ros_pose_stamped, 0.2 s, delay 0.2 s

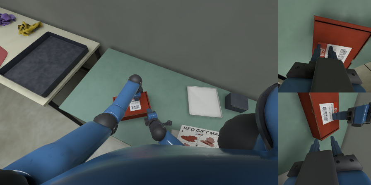R 364 -137 141, 70 -1 -71, 71 0 70, 40. L 520 -83 92, 3 0 -100, -100 1 -3, 28. Base. Head -12 61. Camera 91 -14 948, 47 -10 -87, -21 -98 0
right_pose: {position: {x: 0.3645, y: -0.1372, z: 0.1413}, orientation: {x: 0.655, y: 0.652, z: 0.268, w: 0.271}}
right_gripper: {position: 0.0403}
left_pose: {position: {x: 0.5198, y: -0.0827, z: 0.0924}, orientation: {x: -0.704, y: 0.710, z: -0.013, w: 0.010}}
left_gripper: {position: 0.0279}
base: {forward: 0.0000, left: 0.0000, turn_left: 0.000}
head: {pan: -0.210, tilt: 1.066}

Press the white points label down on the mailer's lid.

right_pose: {position: {x: 0.3492, y: -0.1629, z: 0.1485}, orientation: {x: 0.655, y: 0.652, z: 0.267, w: 0.273}}
left_pose: {position: {x: 0.5180, y: -0.0823, z: 0.1011}, orientation: {x: -0.703, y: 0.711, z: -0.011, w: 0.007}}
left_gripper: {position: 0.0282}
base: {forward: 0.0001, left: 0.0000, turn_left: -0.001}
